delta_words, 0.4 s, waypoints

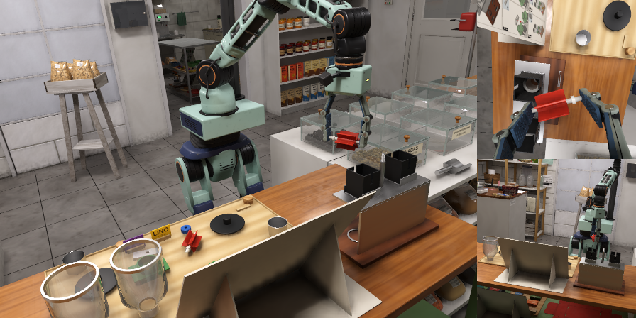R 250 359 901, -1 100 -1, -78 0 63, 85. Base. Camera 647, -3 41 91, 100 8 0

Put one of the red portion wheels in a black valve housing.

R right 145 down 3 away 16 tipnear 1 cw 20 close 10 B500500500
